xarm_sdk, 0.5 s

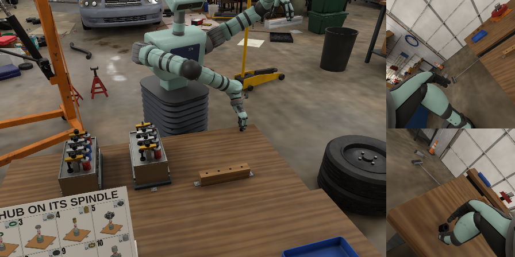R 491 99 23, 0 0 -100, 96 -28 0, 15, tips 13 20 105, 12 59 105, 5 36 62. L 458 318 536, 0 0 -100, -100 0 0, 81, tips 13 10 103, 18 -89 104, 3 -90 105. Base. Camera 1423 -842 834, -70 48 -53, 57 82 -1
right.set_servo_cartesian([491.1, 98.6, 23.4, -179.9, 0.2, 73.7])
right.set_gripper_position(162)
right.move_thumb(12.7, 19.8, 104.7)
right.move_index(12.5, 59.1, 105.4)
right.move_middle(5.3, 36.3, 62.1)
left.set_servo_cartesian([458.4, 318.0, 535.7, -179.9, 0.0, -90.0])
left.set_gripper_position(850)
left.move_thumb(12.7, 10.3, 103.3)
left.move_index(17.8, -89.0, 104.3)
left.move_middle(3.5, -89.5, 105.2)
base.move(0.0, 0.0, 0.0)

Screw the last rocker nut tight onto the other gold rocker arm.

right.set_servo_cartesian([490.9, 98.7, 15.1, -180.0, 0.1, 73.8])
right.set_gripper_position(0)
right.move_thumb(12.8, 29.4, 104.8)
right.move_index(13.5, 48.7, 105.6)
right.move_middle(5.3, 36.3, 62.2)
left.set_servo_cartesian([458.4, 317.9, 535.7, -179.8, 0.0, -90.1])
base.move(-0.1, 0.0, 0.0)
